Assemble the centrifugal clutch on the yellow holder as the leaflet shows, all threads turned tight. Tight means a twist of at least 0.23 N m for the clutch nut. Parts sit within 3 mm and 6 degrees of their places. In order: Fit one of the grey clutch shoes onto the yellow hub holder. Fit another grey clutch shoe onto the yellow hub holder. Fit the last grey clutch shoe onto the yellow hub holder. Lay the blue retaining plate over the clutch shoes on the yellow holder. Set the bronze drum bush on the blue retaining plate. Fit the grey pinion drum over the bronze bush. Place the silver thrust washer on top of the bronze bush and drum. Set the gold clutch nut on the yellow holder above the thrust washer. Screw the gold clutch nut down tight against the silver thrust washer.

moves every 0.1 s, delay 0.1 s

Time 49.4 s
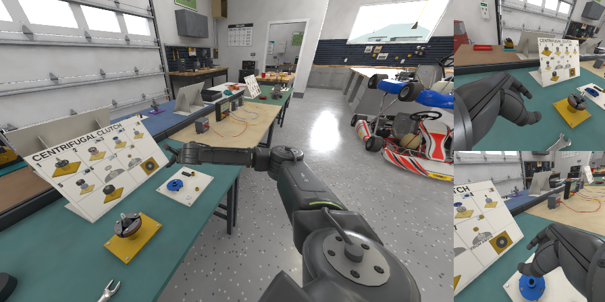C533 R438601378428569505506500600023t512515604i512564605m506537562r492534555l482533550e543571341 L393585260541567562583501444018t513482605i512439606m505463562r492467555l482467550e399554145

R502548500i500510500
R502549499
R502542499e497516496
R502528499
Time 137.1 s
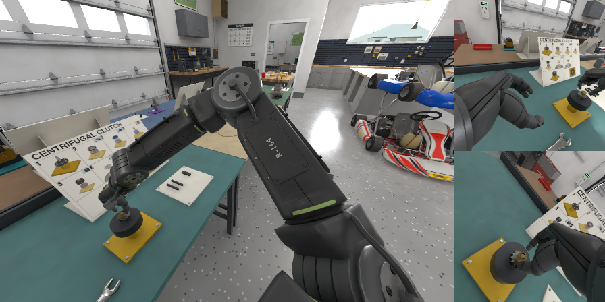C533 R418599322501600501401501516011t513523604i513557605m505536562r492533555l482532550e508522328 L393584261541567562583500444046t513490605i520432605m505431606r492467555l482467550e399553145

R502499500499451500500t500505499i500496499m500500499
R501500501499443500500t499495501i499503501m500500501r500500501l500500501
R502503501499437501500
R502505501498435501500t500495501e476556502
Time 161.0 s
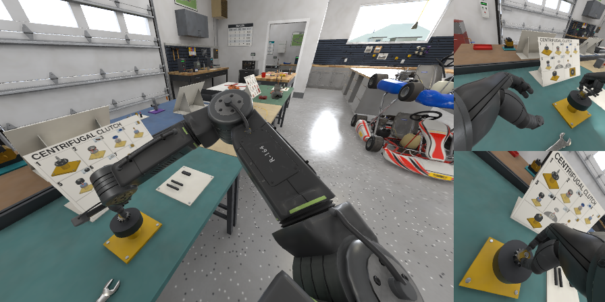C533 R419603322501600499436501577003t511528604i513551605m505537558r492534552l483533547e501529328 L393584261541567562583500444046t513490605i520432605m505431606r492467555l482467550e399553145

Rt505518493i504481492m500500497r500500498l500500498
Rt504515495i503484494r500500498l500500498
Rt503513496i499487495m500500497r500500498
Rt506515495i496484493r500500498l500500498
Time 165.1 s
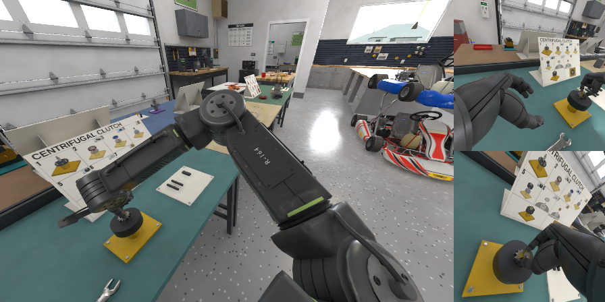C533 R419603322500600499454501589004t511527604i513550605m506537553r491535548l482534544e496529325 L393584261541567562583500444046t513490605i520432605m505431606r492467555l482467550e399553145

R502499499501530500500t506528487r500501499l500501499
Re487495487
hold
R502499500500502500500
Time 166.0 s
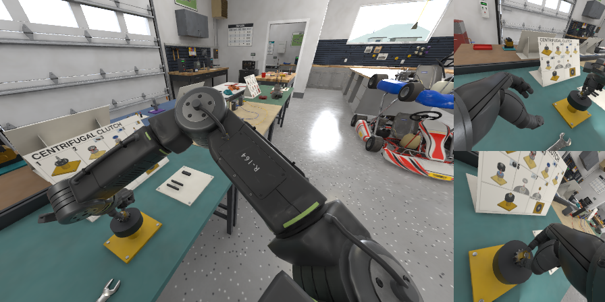C533 R419603322500600500478500598004t511527604i514551605m506537553r491536547l482535543e490527319 L393584261541567562583500444046t513490605i520432605m505431606r492467555l482467550e399553145

R502495500500477500500t500499500i499501500
R502494500500464500500t500499500i499501500e527502521
R502494500500451500500t500498499i500501499e537508529
R502495500500442500500t500498499i500502499e542512531
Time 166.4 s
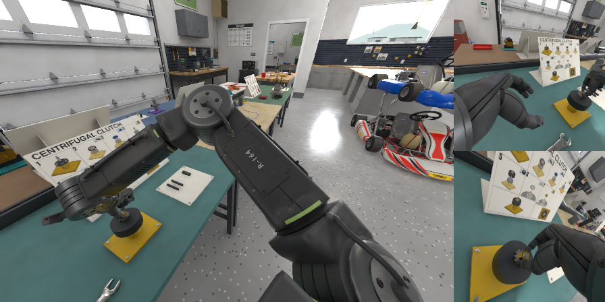C533 R419602322501600500455500589008t511524604i513553606m506537553r491536547l482535543e497527324 L393584261541567562583500444046t513490605i520432605m505431606r492467555l482467550e399553145

R502497500500437500500t500497499i500503499e542514529
R501498500500434501500t500498500
R501499500499433501500t500498501m500499502r500500501l500500501
R501498501499433502500t501499501i500500501m500500505r500499504l501498502
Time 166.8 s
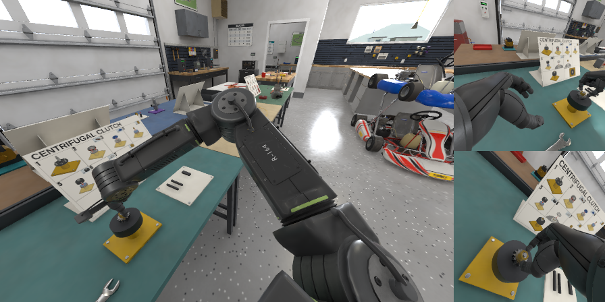C533 R419601321503600500409502542012t511522603i513556605m506537553r491536547l482535543e508531332 L393584261541567562583500444046t513490605i520432605m505431606r492467555l482467550e399553145

R500499502499434502500i500500501m500500505r500499503l500498504
R500500503499434503500m500500505r500497503l500499503
R500503502499433503500t501500500m500500504r500498503
R501505500498436502500m500499503l500500501e481550500
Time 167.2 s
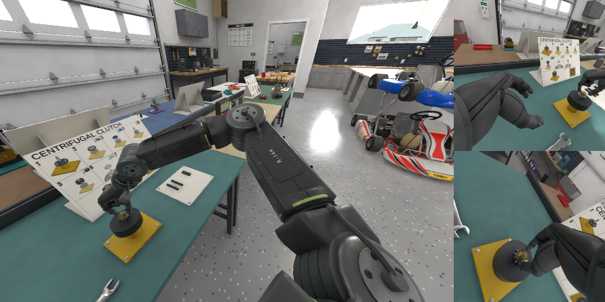C533 R419601322503600502404503473013t512521604i513557606m506537559r492533551l482533546e511545337 L393584261541567562583500444046t513490605i520432605m505431606r492467555l482467550e399553145

R501505499497452502500m500500502l500500501e481534496
Rr500500501l500500501 Le499501500
Rr500500501l501500501
Rl501500501
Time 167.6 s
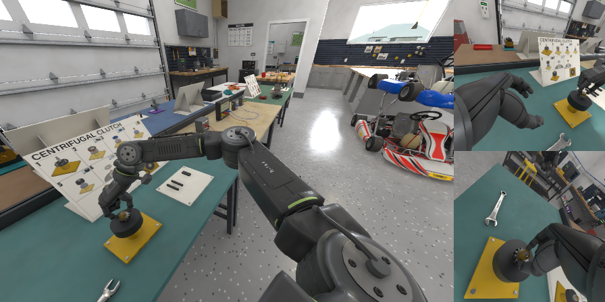C533 R419603322501600500428500430013t512521604i513557606m506537562r492533553l481533548e507554336 L393584261541567562583500444046t513490605i520432605m505431606r492467555l482467550e399553145

Rr500501501l500500501
Rm500500501l500500501
Rt501502501i500497500r500501501l500500502
Rt500504500i500494500
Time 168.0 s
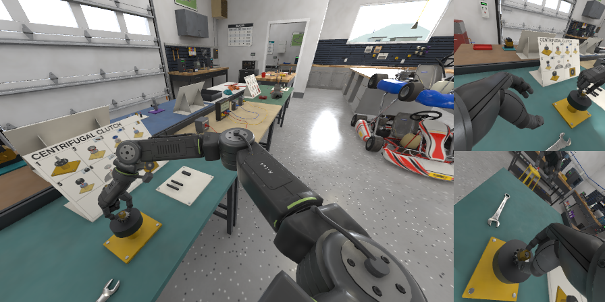C533 R418603322500600500429500429012t512521604i513556606m506537562r492533555l482533549e507554336 L393584261541567562583500444046t513490605i520432605m505431606r492467555l482467550e399553145

Rt500505500r500500501
Rt500505500i500494500
Rt500504500i500499499
Rt500501500i500496499
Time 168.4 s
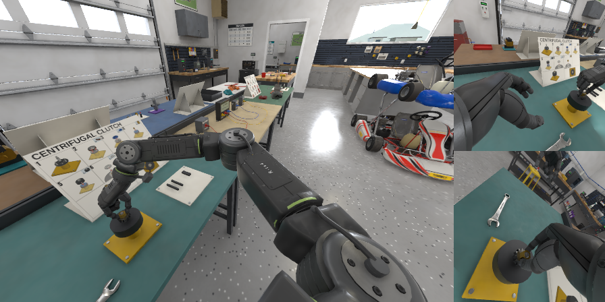C533 R418603322500600500429500429005t513527604i513552606m506537562r492533555l482533550e507554336 L393584261541567562583500444046t513490605i520432605m505431606r492467555l482467550e399553145

Rt501511496i502485495m500500499r500500499l501500499
Rt503522491i505474489m500500497r500500497l501500498
Rt504529486i507468483
Rm500500497l500500498
Rm500500497r500500498l500500498
R502499500500502500500r500500498
R502499500500505500500t503528487m500500497r500500498l501500498
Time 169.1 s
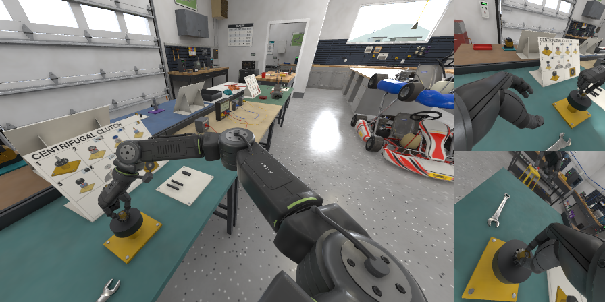C533 R418603322500600500429500429004t513528604i513551606m506537558r492533552l482533547e507554337 L393584261541567562583500444046t513490605i520432605m505431606r492467555l482467550e399553145

R502499500501511500500
R502499500501517500500m500500497r500500498l500500498e510490503
R502499500500522500500
R502499501500524500500
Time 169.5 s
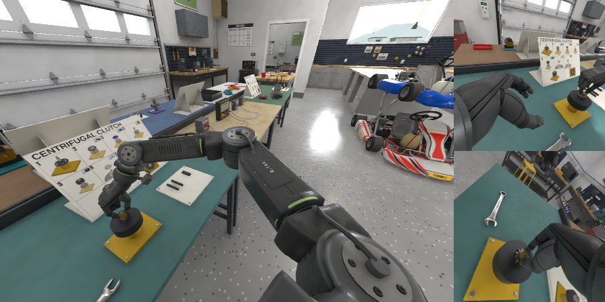C533 R418603321500600500421500438004t511528604i513551606m506537555r492533550l482533545e509552338 L393584261541567562583500444046t513490605i520432605m505431606r492467555l482467550e399553145

R501499501500524501500m500501498r500501498l500501499e508481501
R501499501500523501500
R502499501500523500500
R502499501500523500500t508528487r500501499l500501499
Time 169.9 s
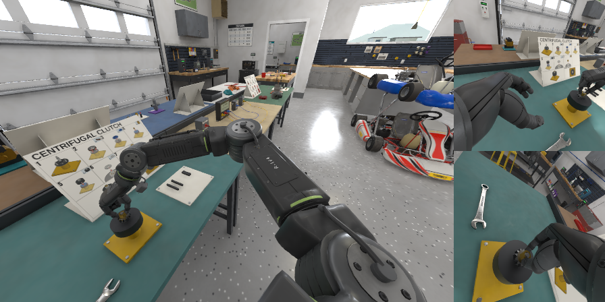C533 R418603321500600500408500460004t509528604i513551606m506538553r492534548l482534544e512546338 L393584261541567562583500444046t513490605i520432605m505431606r492467555l482467550e399554145

R502499501500523500500
R502499502500523500500
R502499502500523500500
R502499502501523500500t510528487r499501500e495475492
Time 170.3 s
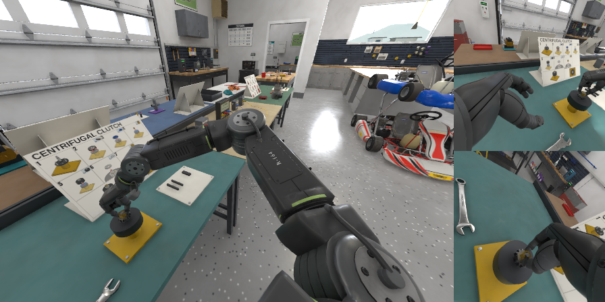C533 R418603322500600499401500483004t509528604i514551606m506538553r492535547l482535543e513540337 L393584261541567562583500444046t513490605i520432605m505431606r492467555l482467550e399554145

R502499502501523500500
R502499502501523500500
R502499502500523500500e491481490
R502499502500523500500t512528486i506470484
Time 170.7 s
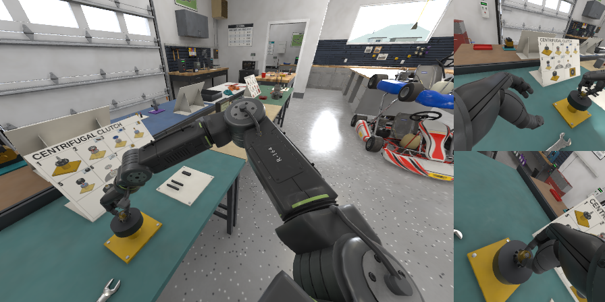C533 R419603322500600500401500510004t508528604i514551606m506538553r491536547l482535543e511533334 L393584261541567562583500444046t513490605i520432605m505431606r492467555l482467550e399554145

R502499501500523500500
R503499502501523500500
R503499502501523500500
R503499502501524500500t514528486
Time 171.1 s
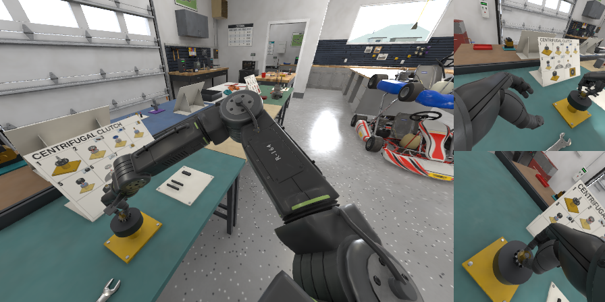C533 R419603322500600500406500533003t507528603i514551606m506538553r491536547l482535543e509530332 L393584261541567562583500444046t513490605i520432605m505431606r492467555l482467550e399554145

R503499502500524499500
R503499499500523500500e486494491
R501499496500523500500
R501499495500523500500
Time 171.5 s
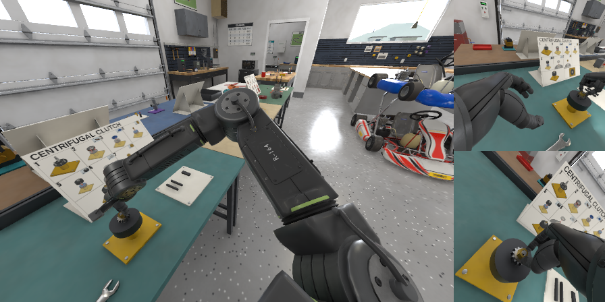C533 R419603322500600500415500553001t512530603i513550605m506538553r491536547l482535543e505528329 L393584260541567562583500444046t513490605i520432605m505431606r492467555l482467550e399553144

R500499495500523499500
R500499496500522499500
R500499495500522499500
R500498495500521500500t512524488i506473485e482497488
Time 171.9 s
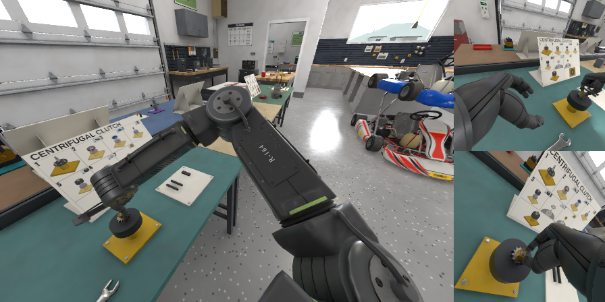C533 R419603322500600500433500574000t510534602i513548605m506538553r491536547l482535543e501528327 L393584260541567562583500444046t513490605i520432605m505431606r492467555l482467550e398553144

R498498493500516500500t506521489i506473484
hold
hold
Rt506510495i506474485
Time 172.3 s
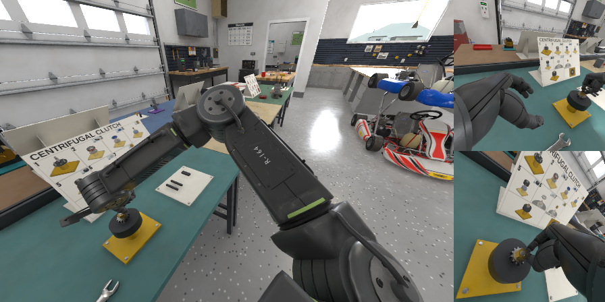C533 R419603322500600500444500583000t509544598i514547605m506538553r491536547l482535543e498527324 L393584260541567562583500444046t513490605i520432605m505431606r492467555l482467550e399553144

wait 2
Rt506508496
Rt505501500i504482491m500500502r500500501l500500501
Rt504487505i501498498m499499503r500499503l501497503
Rt502478506i499510500m499499508r500500505l501498506
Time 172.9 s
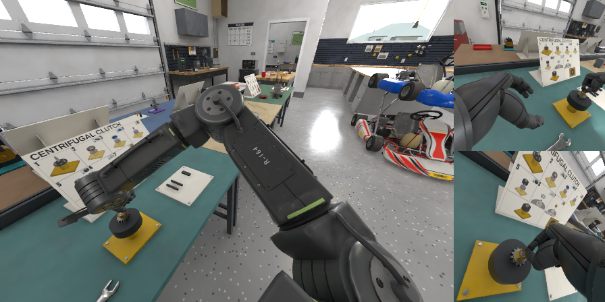C533 R419603322500600500445500583000t508543598i514548604m505537555r491535549l482533545e498527324 L393584260541567562583500444046t513490605i520432605m505431606r492467555l482467550e399553144

Rt503475507i499511501m500499505r500499504l500499503
R500500494t504471507m500500502l500500502
Rt507470506m500500502r500500502l500500501
Rt507485502r500500502
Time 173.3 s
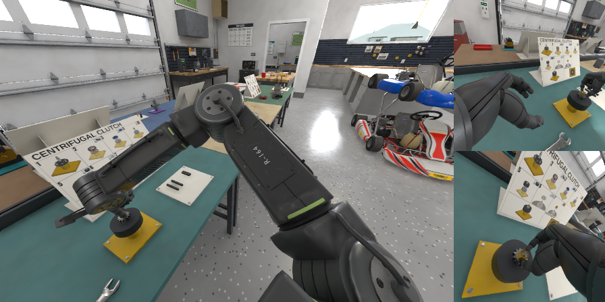C533 R419603322500600500444500583021t512514605i513558605m505537560r491534553l482533548e498527325 L393584261541567562583500444046t513490605i520432605m505431606r492467555l482467550e399553145

Rt502501500l500500501
Rt499507500m500500502r500500501l500500501
R502499500t498508499r500500501
Rl501500501
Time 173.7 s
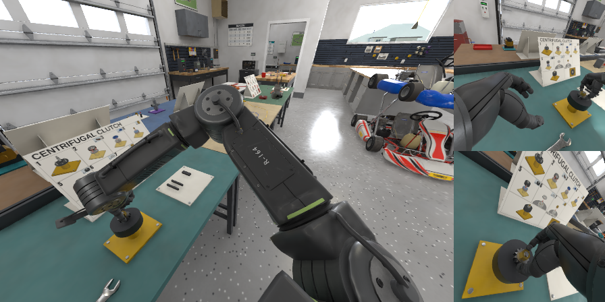C533 R419603322500600500444500583017t513518605i513559605m505536562r491534555l482533549e497527325 L393584261541567562583500444046t513490605i520432605m505431606r492467555l482467550e399553145

R501499500
R501498500
R501495500
R501493500
R501493499
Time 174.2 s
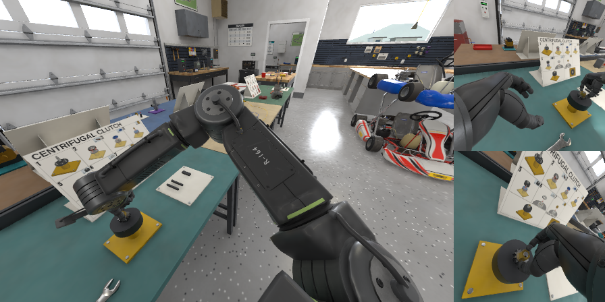C533 R419602322500600500444500583015t513520604i513559605m505536562r491534555l482533550e498526325 L393584261541567562583500444046t513490605i520432605m505431606r492467555l482467550e399553145

R501494499
hold
hold
R501499500
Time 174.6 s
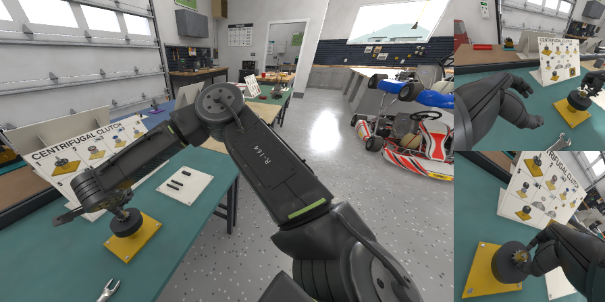C533 R419601322500600500444500583015t513520604i513559605m505536562r491534555l482533550e498526325 L393584261541567562583500444046t513490605i520432605m505431606r492467555l482467550e399553145

hold
hold
R501498500500496500500t500501500i500498500
R501497500500490500500t501507499i501492498m500500499l500500499
R501496500500477500500t500501500i500497500m500501500l500500501
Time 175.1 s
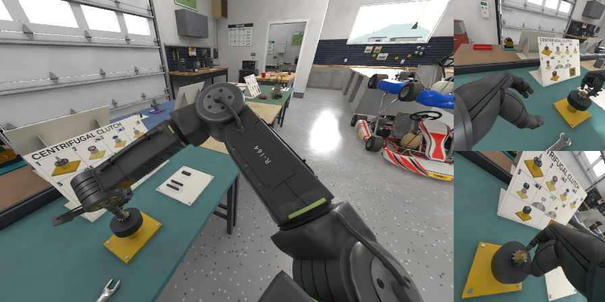C533 R419600322501600500439500580009t513523604i513554605m505536562r491534555l482533550e499526325 L393584261541567562583500444046t513490605i520432605m505431606r492467555l482467550e399553145

R502497500500464500500i500501500m500500501l500500501e524504515
R502499500500452500500m500500501
R502500501500445501500
R501502501499440501500
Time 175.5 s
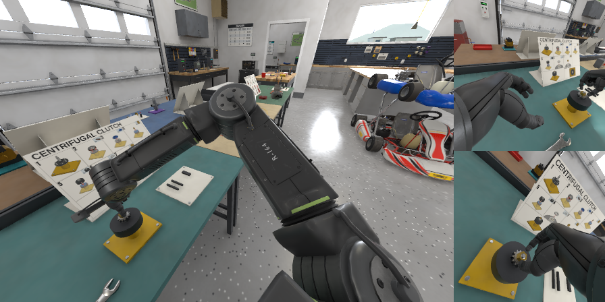C533 R419600321502600500409502541013t513521604i513557605m505537563r491534555l482533551e506528330 L393584261541567562583500444046t513490605i520432605m505431606r492467555l482467550e399553145

R501503501499439501500l500500499
R500506501499438502500
R500506501499441503500
R500505501499456503500e503542511
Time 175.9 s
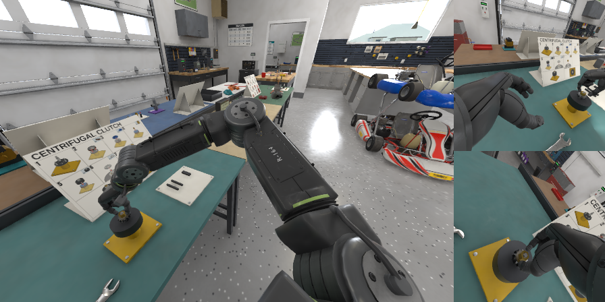C533 R418602321502600501403502477013t513521604i513557605m505537563r491534555l482533550e512539336 L393584261541567562583500444046t513490605i520432605m505431606r492467555l482467550e399553145

Re500524505
R502500500499488502500
hold
hold
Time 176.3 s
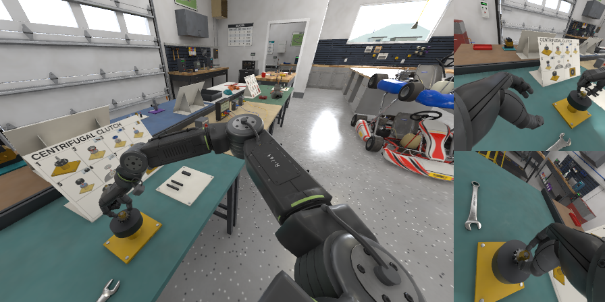C533 R418603322500600500407500462013t513521604i513557605m505537563r491534555l482533550e512546338 L393584261541567562583500444046t513490605i520432605m505431606r492467555l482467550e399553145

R501500500
hold
hold
Rt500502500i500498500
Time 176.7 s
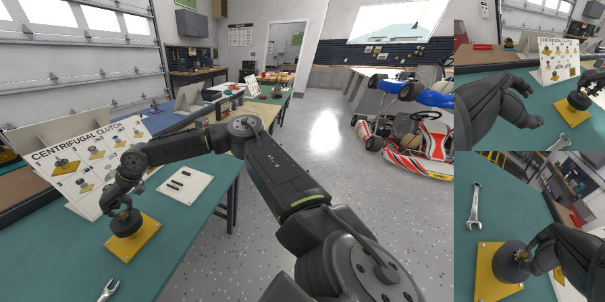C533 R418603322500600500407500462012t513522604i513556605m505537563r491534555l482533550e512546338 L393584261541567562583500444046t513490605i520432605m505431606r492467555l482467550e399553145

Rt500504500i500496500
Rt500504500
Rt500504500i500496500
Rt500504500i500496500
Rt499500500i500499500
Rt501511496i502489496m500500498r500500499
Rt502522491i504478490m500500497r500500498l501500498
Rt503529487i505472486r500500498
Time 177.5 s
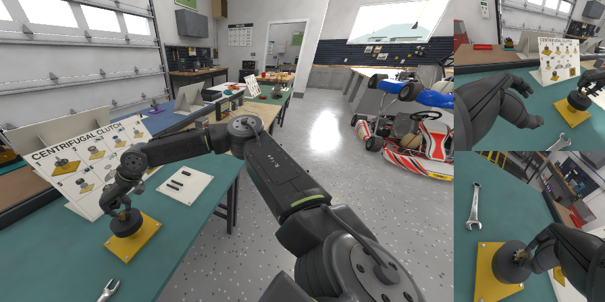C533 R418603322500600500407500462004t513527604i513551605m505537560r491534554l482533549e512546338 L393584261541567562583500444046t513490605i520432605m505431606r492467555l482467550e399553145

Rt503527487m500500497r500500498l501500498
Rt503528487i505473486r500500498l501500498
R502499500500502500500m500500497r500500498
R502499500500505500500r500500498l500500498
R502499500500510500500
R502499500500515500500m500500497r500500498l500500498
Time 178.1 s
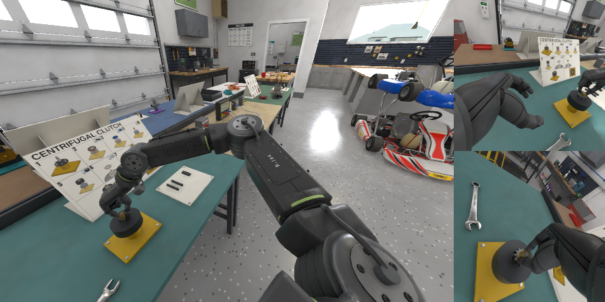C533 R418603322500600500406500466004t513528604i513551605m506537557r492534551l482533546e512545338 L393584261541567562583500444046t513490605i520432605m505431606r492467555l482467550e399553145

R502499500500519500500
R502499500500521500500e497475493
R502499500500522500500m500501498r500501498l500501499
R501499500500523500500
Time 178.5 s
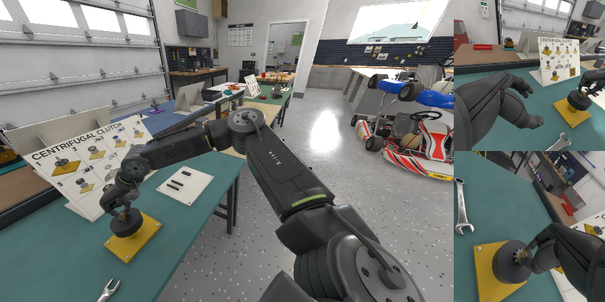C533 R418603322500600500401500487003t510528604i514551605m506537554r492534549l482533544e512538336 L393584261541567562583500444046t513490605i520432605m505431606r492467555l482467550e399553145

R501499501500523500500
R502499501500522500500
R502499501500522500500t509527487r500501499l500501499
R502499501501522500500
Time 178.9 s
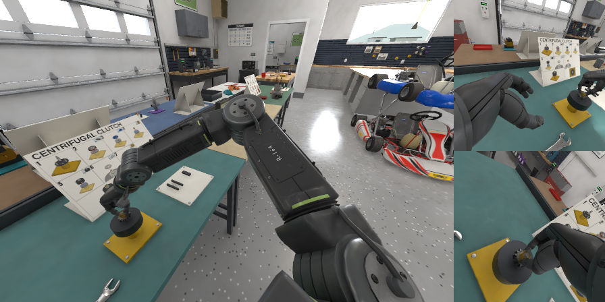C533 R418603322500600499400500508003t508528603i514551605m506538553r492535548l482534544e510531333 L393584261541567562583500444046t513490605i520432605m505431606r492467555l482467550e399554145

R502499502501523500500
R502499502501523500500t512527487
R502499502500523500500e490491492
R503499502500523500500t514527487
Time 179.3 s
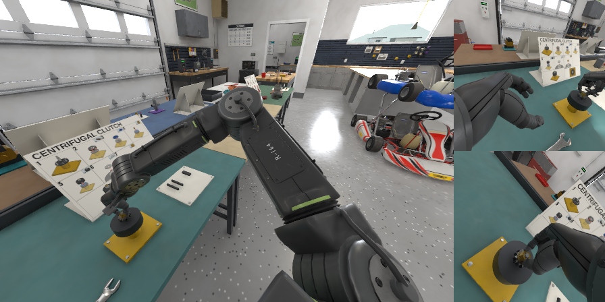C533 R418603322500600500406500534003t506529603i515550605m506538553r492536547l482535543e508528331 L393584261541567562583500444046t513490605i520432605m505431606r492467555l482467550e399554146

R503499502500523500500
R503499501500523500500t516527487
R503499501501523500500
R504499501501523500500t517528486
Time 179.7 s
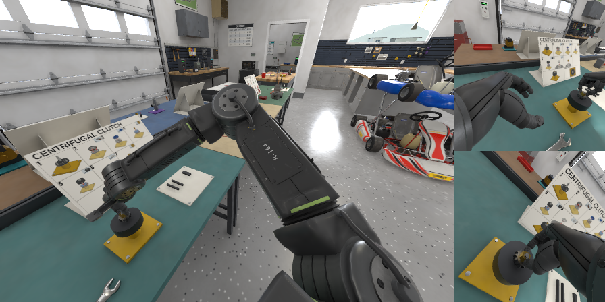C533 R419603322500600499415500553002t506529603i515550605m506538553r492536547l482535543e505527329 L393584261541567562583500444046t513490605i520432605m505431606r492467555l482467550e399554145

R504499501501523499500
R504499501500523499500t519528486e484496489
R502499497500523500500i504476488
R499499495500522500500t512525487e483502491
